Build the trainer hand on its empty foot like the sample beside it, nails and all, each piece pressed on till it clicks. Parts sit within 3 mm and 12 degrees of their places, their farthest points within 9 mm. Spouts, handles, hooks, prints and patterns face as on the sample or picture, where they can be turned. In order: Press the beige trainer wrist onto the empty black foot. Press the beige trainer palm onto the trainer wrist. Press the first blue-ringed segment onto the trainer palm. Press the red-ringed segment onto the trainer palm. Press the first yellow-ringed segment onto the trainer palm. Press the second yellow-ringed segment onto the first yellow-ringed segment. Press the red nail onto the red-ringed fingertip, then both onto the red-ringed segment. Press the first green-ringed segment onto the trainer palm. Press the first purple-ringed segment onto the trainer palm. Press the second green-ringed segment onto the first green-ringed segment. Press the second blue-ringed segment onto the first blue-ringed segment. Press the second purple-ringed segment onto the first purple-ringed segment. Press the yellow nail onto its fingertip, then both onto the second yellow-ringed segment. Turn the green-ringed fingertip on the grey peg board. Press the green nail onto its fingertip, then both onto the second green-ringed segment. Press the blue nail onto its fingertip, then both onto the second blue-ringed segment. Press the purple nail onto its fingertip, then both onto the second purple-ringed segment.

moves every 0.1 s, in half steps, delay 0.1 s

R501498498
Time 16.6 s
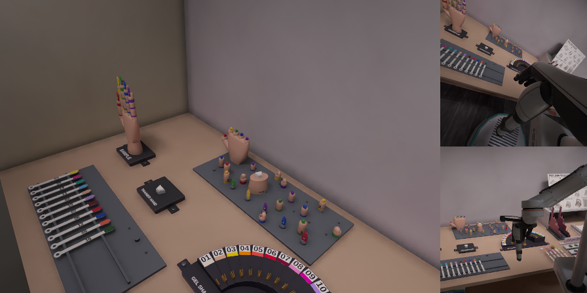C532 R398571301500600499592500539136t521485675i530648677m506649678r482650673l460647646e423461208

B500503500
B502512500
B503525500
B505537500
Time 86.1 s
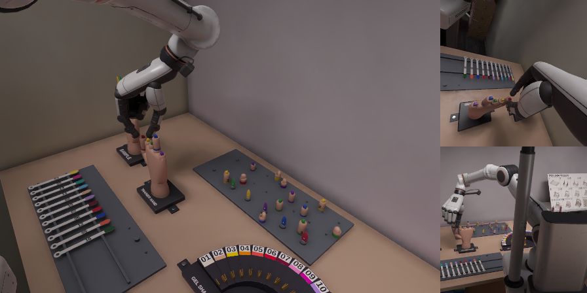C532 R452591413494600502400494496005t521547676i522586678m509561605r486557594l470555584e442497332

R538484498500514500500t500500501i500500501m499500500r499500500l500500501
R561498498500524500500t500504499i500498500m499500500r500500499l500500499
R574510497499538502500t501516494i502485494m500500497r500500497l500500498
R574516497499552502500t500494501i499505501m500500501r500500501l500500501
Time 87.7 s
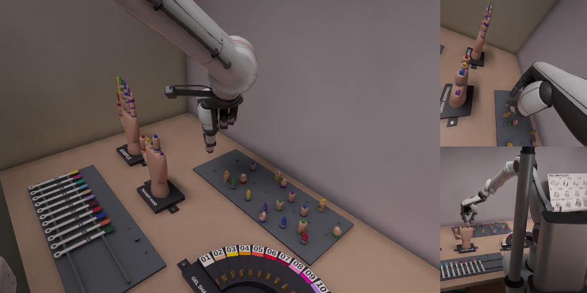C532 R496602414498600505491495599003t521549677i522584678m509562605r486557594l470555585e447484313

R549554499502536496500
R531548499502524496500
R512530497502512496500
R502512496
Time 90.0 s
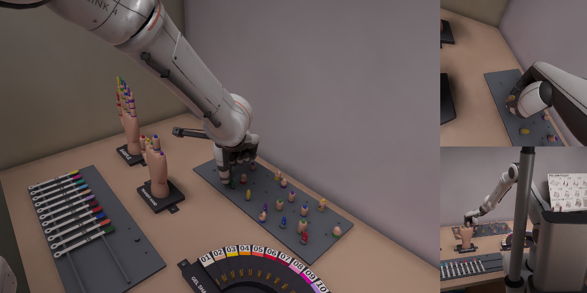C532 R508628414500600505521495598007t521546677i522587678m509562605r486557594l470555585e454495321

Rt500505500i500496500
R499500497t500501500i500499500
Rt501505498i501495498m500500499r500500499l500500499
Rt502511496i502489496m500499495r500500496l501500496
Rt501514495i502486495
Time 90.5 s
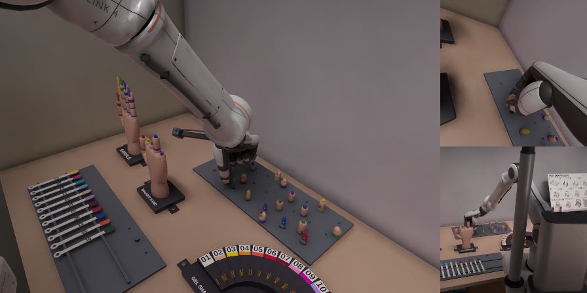C532 R508628414501600505521495598003t521550677i522585678m509562605r486557593l470555585e454495321

Rm500500495r500500496l501501496
Rt501513496i502488496m500500495r500500496l501501496
Rr500501496
R499494497m500500496r500501496l500501497
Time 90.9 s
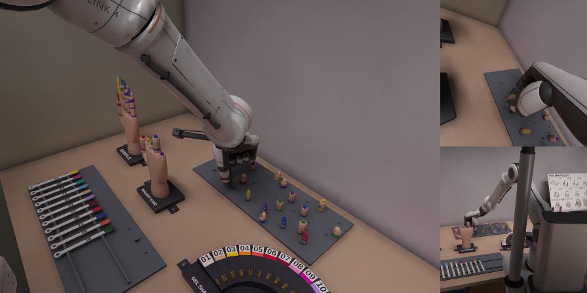C532 R508628414500600505521495598001t521551676i522584677m509562599r486557588l470556579e454495321

R499480497m500500496r500501496l500501497
R497462496503500499500
R493446497500504500500m500500496r500501496l500501497
R486438498497508501500
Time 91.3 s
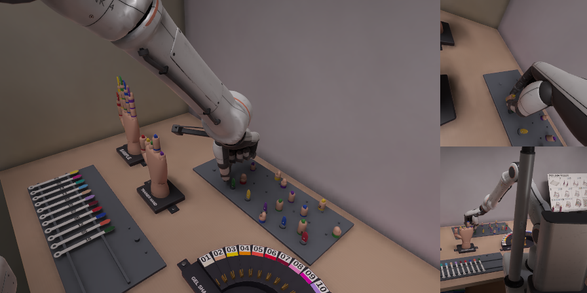C532 R507624414501600506521494598001t521551676i523584677m509562594r486558583l470558575e453493320

R475438497496512500500m500501497r499501497l500501498
R467444495495516502500m500502498r499502498l500501498
R468454494495520502500
R471464495495520502500
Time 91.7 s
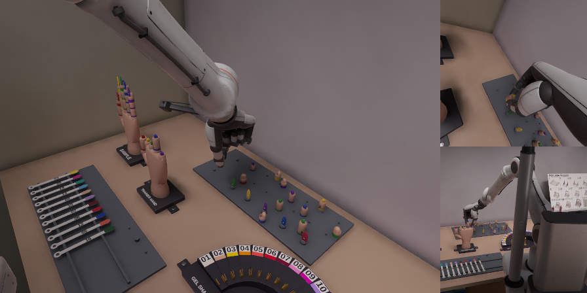C532 R503612414500600503530497595001t521551676i523584677m509563590r486559580l469559573e446484315

R476472495494518504500
R479474497492516503500
R480478495495516502500
R480478495495518502500
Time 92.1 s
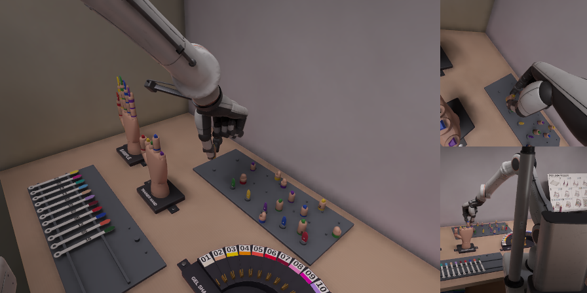C532 R497605413499600499543502590002t521551676i523584677m510564590r486560579l469559572e439480313

R480480495495522502500
R479478497495524502500
R476476495495526502500
R474472494496530503500
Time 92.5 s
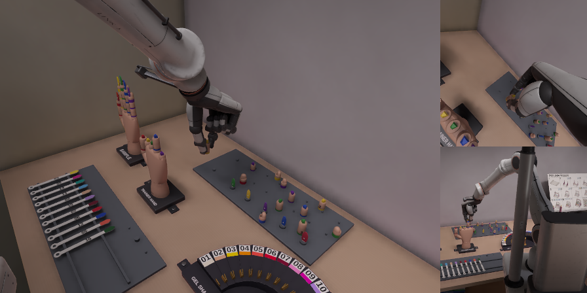C532 R493601412496600496557505582002t521551676i523584677m510564590r486560579l469559572e435477312

R469472495496536503500
R465470495497542501500
R460466492498548499500
R454462490499552497500
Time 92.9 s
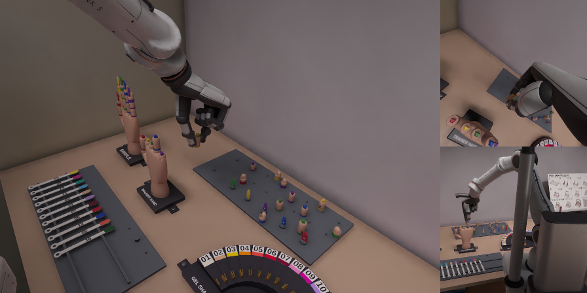C532 R486595411493600496577508563002t521551676i523584677m510564590r486560579l469559572e428474310

R445460490501554494500
R434458489501558489500
R424458489501554487500
R416460487500546487500
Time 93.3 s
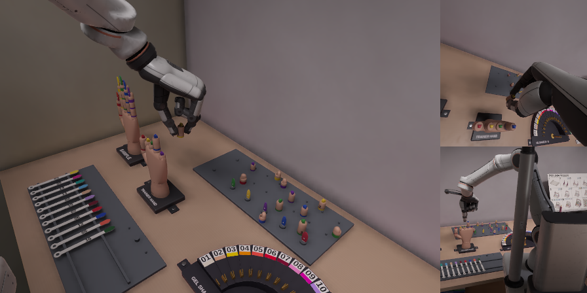C532 R475587409497600500596503527002t521551676i523584677m510564590r486560579l469559572e420471309

R423472486497532492500
R436488490497520496500
R457508493496512498500
R474522494496506500500
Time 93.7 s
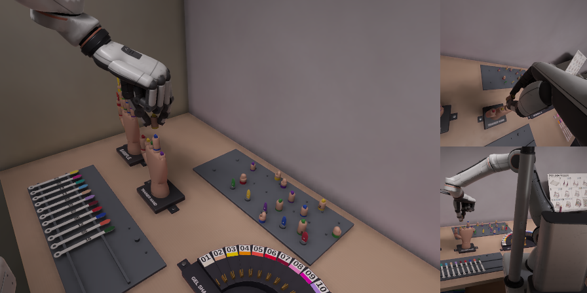C532 R460580407506600501600494501002t521551676i523584677m510564590r486560579l469559572e412471309

R486520496497504501500
hold
hold
hold
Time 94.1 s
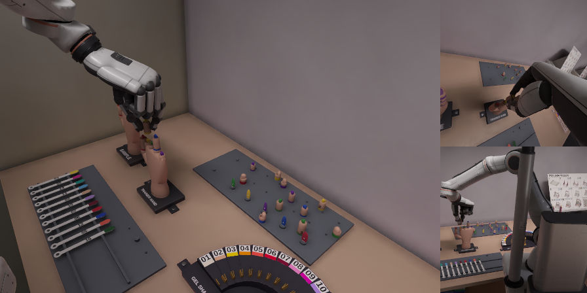C532 R456584407507600499600493497002t521551676i523584677m510564590r486560579l469559572e411472312

hold
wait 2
R499504497500498500500
R500508496
R500512496502498501500
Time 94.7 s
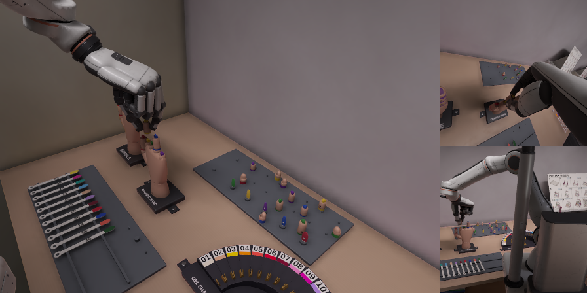C532 R456584407506600499600494498002t521551676i523584677m510564590r486560579l469559572e411472312

R500514496502498501500
R499512497
R499508497
R499506497
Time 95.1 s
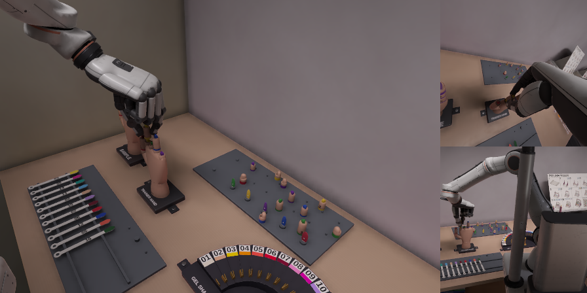C532 R456587406506600500600494499002t521551676i523584677m510564590r486560579l469559572e411472313

R501506498t503513496m500500499r500501500
R501508498
R501506498
R499504497
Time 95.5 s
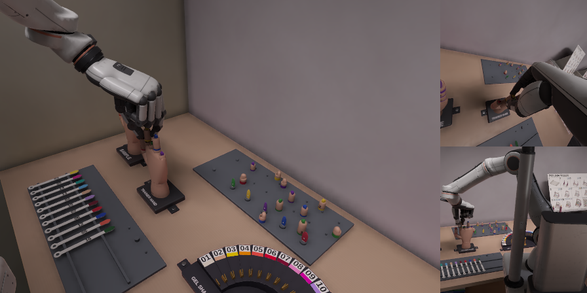C532 R456589406506600500600494499002t522551676i523584677m510564589r486561580l469559572e411473313

hold
hold
hold
R501502498t503524492i504477492m500500502r500500501l501500501
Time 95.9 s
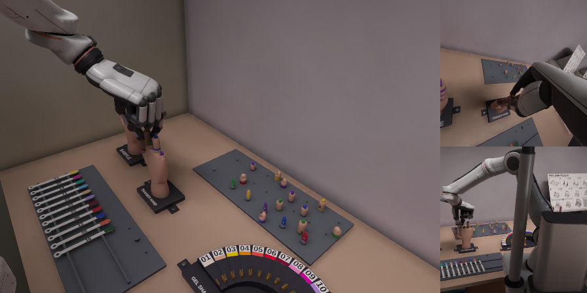C532 R456590406506600500600494499002t522551676i523584677m510564589r486561580l469559572e411473314

R501506498t505538483i507464483
R501512498t505542480i507460480m500500501
R501518498i508459480r500501499
R502526496m500500499
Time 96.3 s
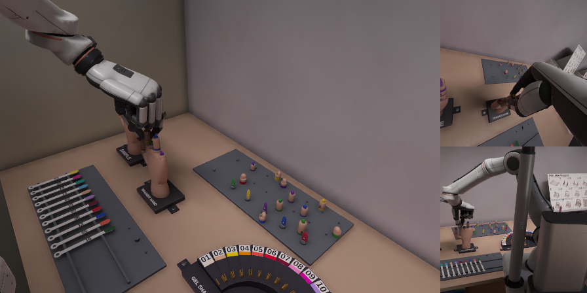C532 R456590406506600500600494499000t522553675i523584677m510564590r486561581l469559573e411473314

R502532496
R502536496t506541481
R502538496
hold
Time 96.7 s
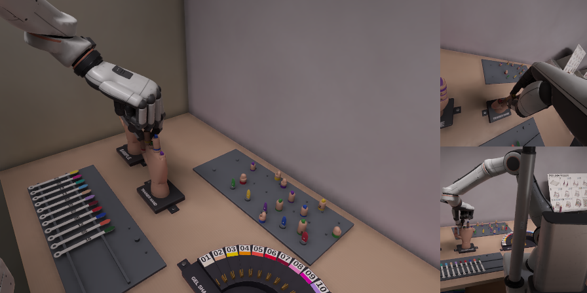C532 R456591406507600501600493499000t521553675i522584677m510564589r486561580l469559573e411473314

hold
R504538497
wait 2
R502528496
R502516496
R504506497
R504500497
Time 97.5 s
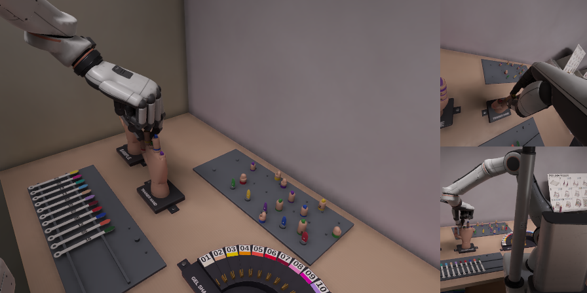C532 R456590406506600501600494499000t521553675i522584677m510563589r486561580l469559573e411473314

R501496498
R501494498
hold
R501494498
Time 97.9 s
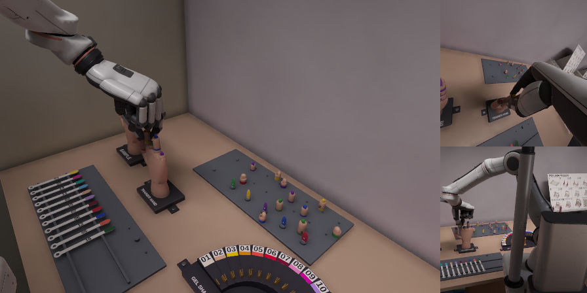C532 R456590406506600500600494499000t521552675i522584677m510563589r486561580l469559573e411473314

hold
hold
R501494498
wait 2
Rt502522492i504479492
Rt500501500i500499500
Rt500499500i500501500
Rt500499500i499501500
Rt501499499i500502499
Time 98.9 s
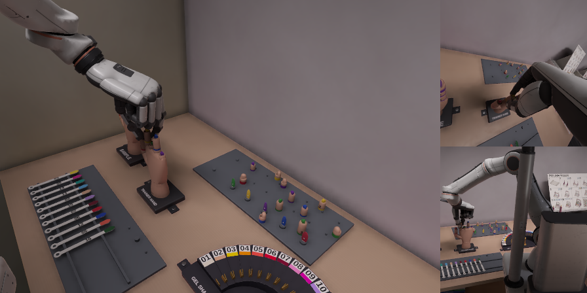C532 R456590406506600500600494499004t521549676i522585678m510563589r486561580l469559573e411473314

Rt501499499i500502499
Rt501497499i500504500
Ri499502500
Rt500497500i500500501m500500502r500499501l500499501
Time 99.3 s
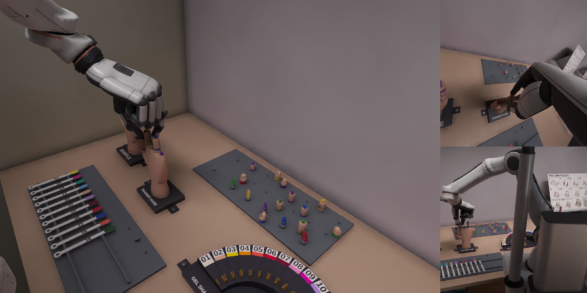C532 R456589406506600500600494499008t522547675i522588677m510563589r486561580l469559573e411473313

Rt500497501i500500501m500501505r500497504l501497504
Rm499499506r500498504l501496505
Rt500498501i500501500m499498511r500498509l501498507
hold
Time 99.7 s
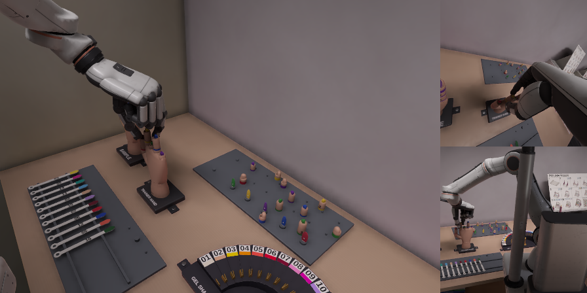C532 R456589406506600500600494499011t522544676i522589678m509563595r486559584l470556577e411473314

R501488498i500499499m500500509r500499508l500500507
R501470498t501507499i501491498m500501503r500500503l501500503
R501454498t500501500i499499500m500501503r500499503l500500503
R502448496t500503501i500499501
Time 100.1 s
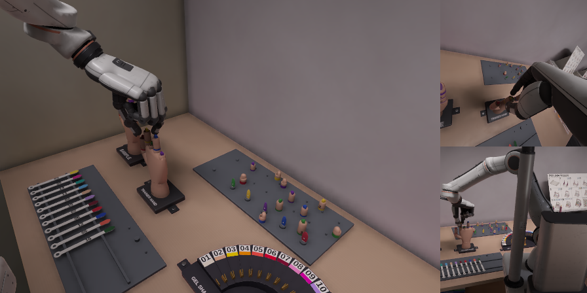C532 R456585406506600500600494499006t522546676i523585677m509562604r486558593l470555584e411472312

R516456494t499501500i499501500l500500501
R537470491t501518494i502482494m500500497r499501497l501500498
R563486488t500502500i500499500m500500501r499500500l501500500
R587498483500502500500t501507498i501496499m500500499r500500499l500500499
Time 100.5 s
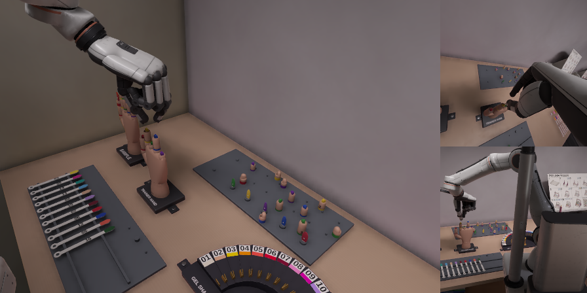C532 R462577405506600500600494499000t522555674i524577675m509562604r486557592l470556584e412470308

R602508479500504500500t501516495i502487495m500500497r500501497l500501497
R607514479t499495502i499504502m500500501r500500501l500500501
R611520479501504498500t500501500i500499500m500499500r500500501l501500500
R612524477501506498500t499490503i498508503m500500503r500500503l500500502
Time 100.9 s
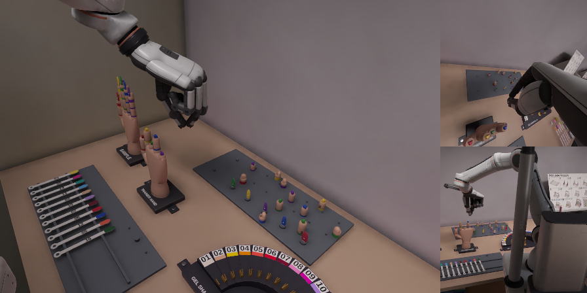C532 R485580402505600499600495497000t522556675i523579676m509562604r486557592l469556583e419471309

R609528478502506496500l501500501
R609528478502506496500i499506502
R609532478501508498500
R609534478501508498500
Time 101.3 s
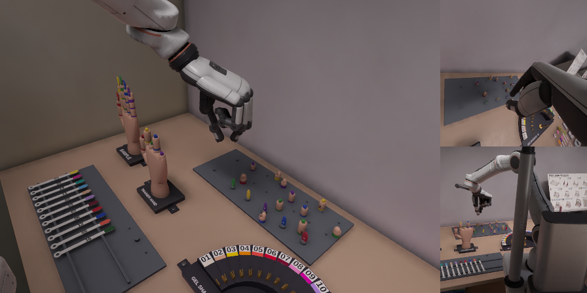C532 R509586397504600499600496492003t521549677i522584678m509562605r486557594l470556584e429475313

R607536479502506496500
R607536479502506496500
R604538480502506496500
R604542480502506496500
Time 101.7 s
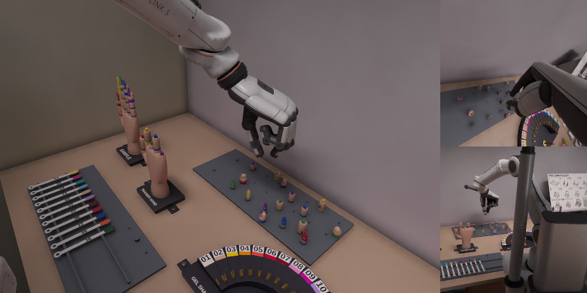C532 R533595393504600499599496487003t521549677i522584678m509562605r486557594l470556585e441483318

R604546480502506496500
R604548480
R597550481502502496500
R585554483
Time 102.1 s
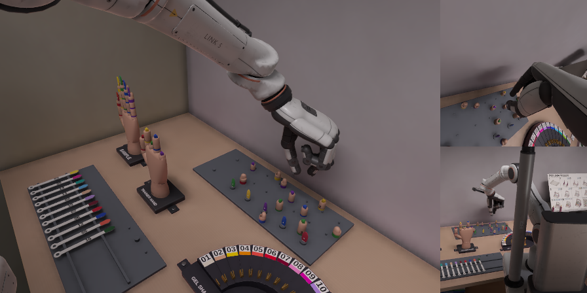C532 R556605389504600498599496484003t521549677i522584678m509562605r486557594l470556585e454495321

R563550488500502496500
R541544493
R519530498
R505512498
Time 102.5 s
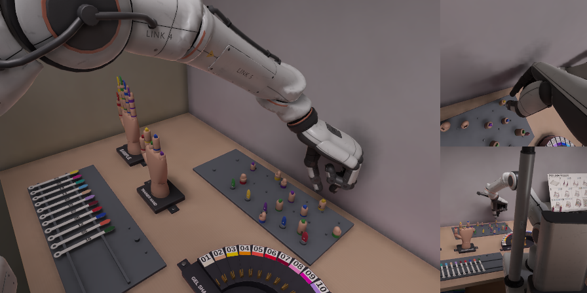C532 R569616387505600498598495483003t521549677i522584678m509562606r486557594l470556585e464508324

hold
hold
hold
hold
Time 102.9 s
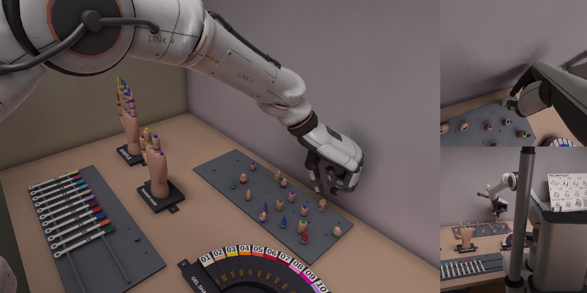C532 R569617387506600498598494483003t521549677i522584678m509562606r486557594l470556585e464509324

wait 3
R499506497502502501500
R498512499502504501500t500497500i499503500
R498518499500504500500t500496500i499504500
R498522499500504500500
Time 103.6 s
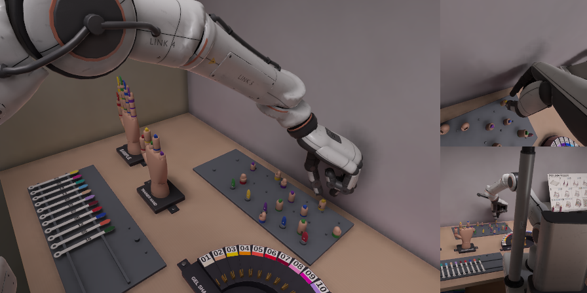C532 R569618387505600499598495482004t521548677i522585678m509562606r486557594l470556585e465510324

R497526496
R499526497
R499522497i500501500
R499520497
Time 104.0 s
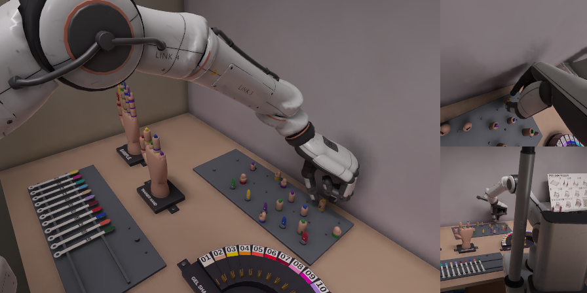C532 R569624388505600498598495480009t521545677i522588678m509562606r486557594l470556585e466514326

R498516499
R500512500t500503500i500498500
R499506497t500505500i500495500
R499502497t500505500
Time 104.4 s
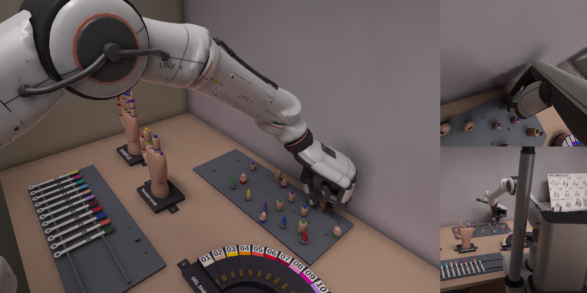C532 R569628388505600498598495480008t521545677i522588678m509562606r486557594l470556585e466516327

R499500497t500505500i500495500
Rt500502499i500497499
Rt501507497i501492497m500500497r500500497l500500498
Rt501513495i502487495m500499495r500500496l500500496
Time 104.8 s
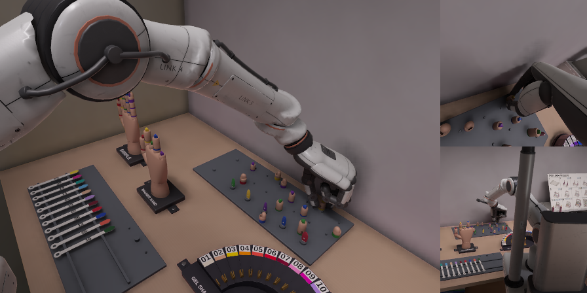C532 R569629388505600499598495480003t521549677i522584679m509562605r486557594l470556585e467517327

Rt502515495i502487495r500500496l501500496
Rm500500495r500500496l501501496
Rt502514496m500500495r500500496l501501496
Rr500501496
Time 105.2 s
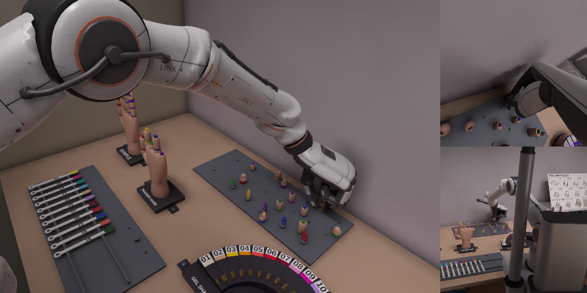C532 R569629388505600499598495480001t521550676i523582677m509562600r486557589l470556580e467517327

Rm500500496r500501496l500501497
Rm500500496r500501496l500501497
R499488497
R499470497i502488496m500500496r499501497l500501497
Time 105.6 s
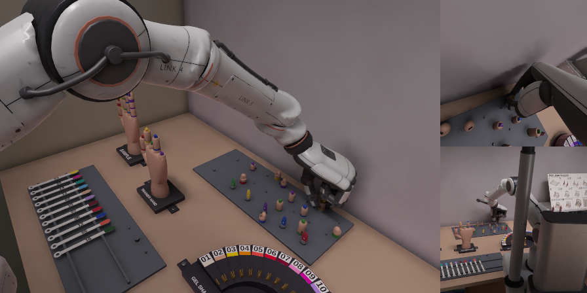C532 R569629388505600499598495480001t521550676i523582677m510562595r486558584l470558576e467517327

R487452500
R468442503m500501497r499502498l500501498
R443440509
R422438512m500501498r500502498l500501499
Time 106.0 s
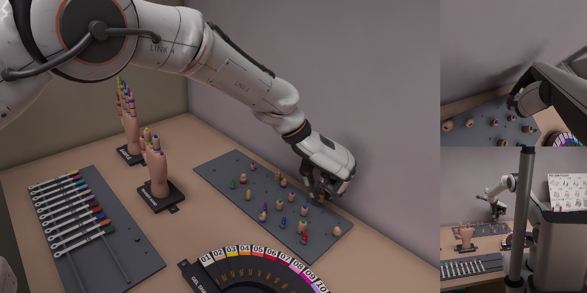C532 R566621388505600499598494480001t521550676i523582677m510563591r486559581l469559573e463510325

R405438513
R398442516499498502500
R395446517
R393448516
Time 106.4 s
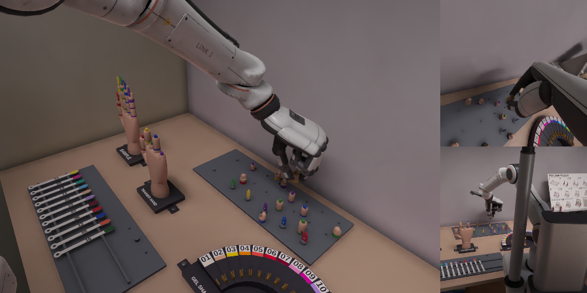C532 R546608391506600499598494481002t521550676i523582677m510564589r486561579l469560572e452495323

R393450516
R393452516499498502500
R390454517
R389456516498498504500
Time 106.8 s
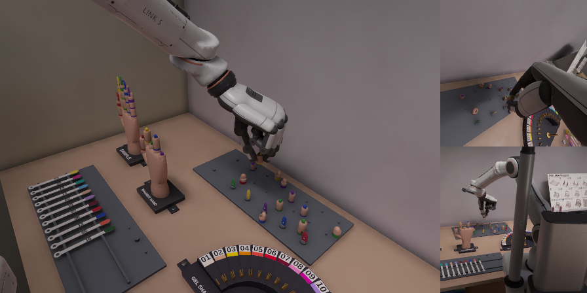C532 R523597395507600499598493482002t521550676i523582677m510564589r486561579l469560572e438484320

R389458516
R390458517
R390460517
R388462518498498504500
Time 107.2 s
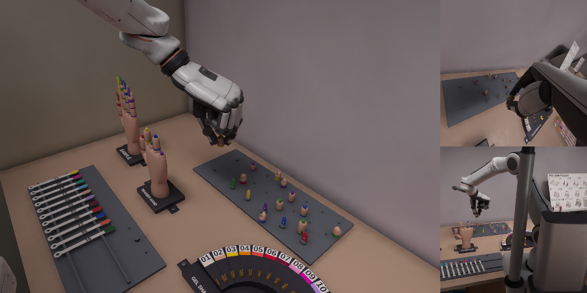C532 R500587399507600499598493482002t521550676i523582677m510564589r486561579l469560572e427477316

R388464518
R388464518
R393470516
R403476514
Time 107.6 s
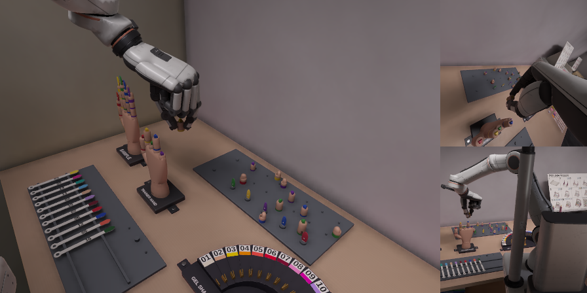C532 R475579403506600499598494483002t521550676i523582677m510564589r486561579l469560572e417473313

R422486512
R446498508
R470504503
R486502502499498502500
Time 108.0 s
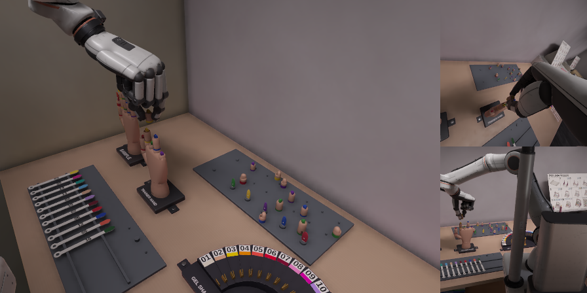C532 R458576406506600499598494483002t521550676i523582677m510564589r486561579l469560572e412473313

hold
hold
Rt503514496
hold
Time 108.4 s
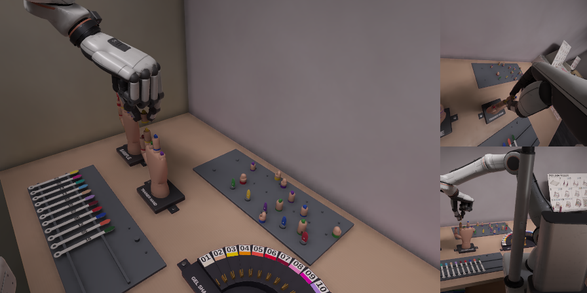C532 R456577407506600498599494484002t521550676i523582677m510564589r486561579l469560572e411473313

hold
hold
R502504496500504500500
R502508496502506501500
